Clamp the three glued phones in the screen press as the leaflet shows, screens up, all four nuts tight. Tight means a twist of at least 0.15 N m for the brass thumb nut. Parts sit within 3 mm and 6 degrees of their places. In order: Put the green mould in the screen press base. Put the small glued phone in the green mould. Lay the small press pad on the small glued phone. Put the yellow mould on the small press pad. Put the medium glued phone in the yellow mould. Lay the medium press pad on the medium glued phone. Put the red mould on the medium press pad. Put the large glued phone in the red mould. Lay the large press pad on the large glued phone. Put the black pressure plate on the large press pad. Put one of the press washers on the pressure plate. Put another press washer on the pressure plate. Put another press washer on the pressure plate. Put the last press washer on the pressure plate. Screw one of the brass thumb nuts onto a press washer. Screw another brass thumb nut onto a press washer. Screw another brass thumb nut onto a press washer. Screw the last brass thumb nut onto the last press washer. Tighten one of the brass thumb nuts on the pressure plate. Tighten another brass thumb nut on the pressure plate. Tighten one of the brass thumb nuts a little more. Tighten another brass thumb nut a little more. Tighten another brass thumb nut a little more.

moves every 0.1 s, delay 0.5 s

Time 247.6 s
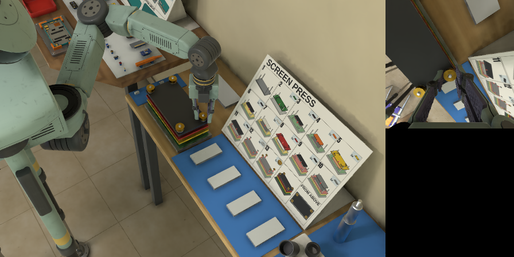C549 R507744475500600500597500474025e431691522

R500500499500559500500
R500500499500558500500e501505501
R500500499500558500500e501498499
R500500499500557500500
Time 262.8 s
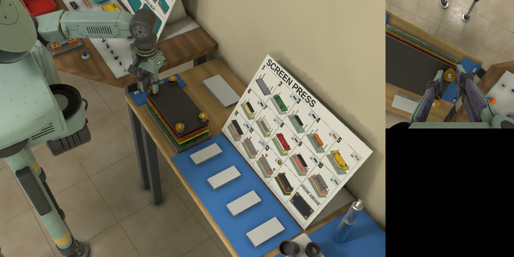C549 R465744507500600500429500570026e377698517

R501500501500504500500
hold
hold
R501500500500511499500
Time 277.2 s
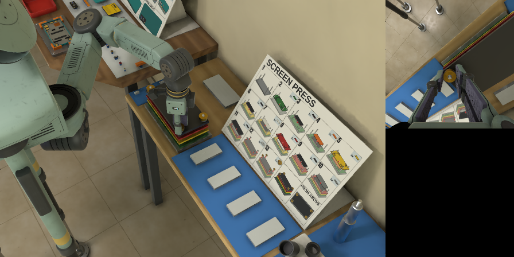C549 R489745464500600500518500598026e424700525

R501500499500519500500
R500500500500514500500
R500500501500508500500
R500500501500504500500
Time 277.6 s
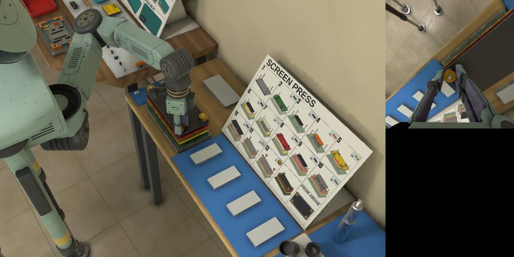C549 R489745464500600500525500597026e424701525

hold
hold
R500500501500501500514
R500500501500501500511
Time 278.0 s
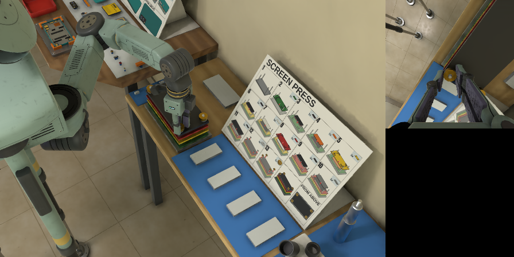C549 R489745464500600500545500589026e425703525

hold
R500500500
hold
hold
R500496500500493500500
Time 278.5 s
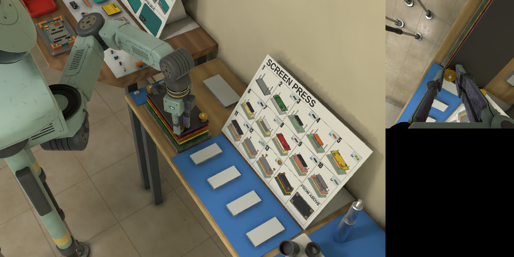C549 R489745464500600500546500589027e425704525

R500490500500482500500
R500485500500468500500
R500484500500455500500e492470495
R500485501500446500500e489465493
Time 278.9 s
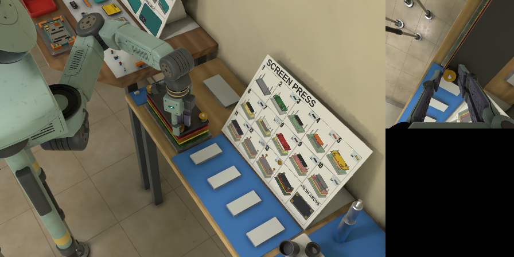C549 R489745464500600500546500589037e425704525

R499488504500442500500e486467492
R499491511499442500500e480471492
R498495520499442500500
R496497529500444500500
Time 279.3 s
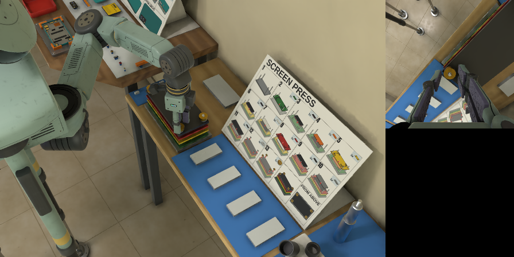C549 R489740464500600500515500599037e424696524

R495499536500444500500e472499499
R494500542500443500500e471503499
R494501547500443500500e471496495
R493500550501443500500e474502497
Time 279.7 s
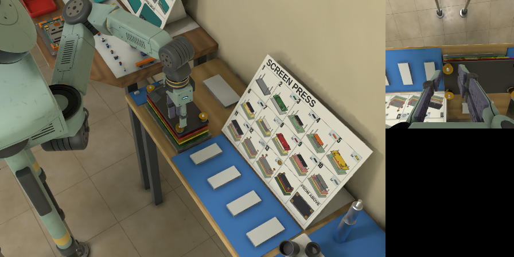C549 R489735467500600500437500578037e415683521

R493499551501443500500e477504498
R494500548500444500500e481497495
R494499545501443500500e486500497
R495500538501444500500e490500498
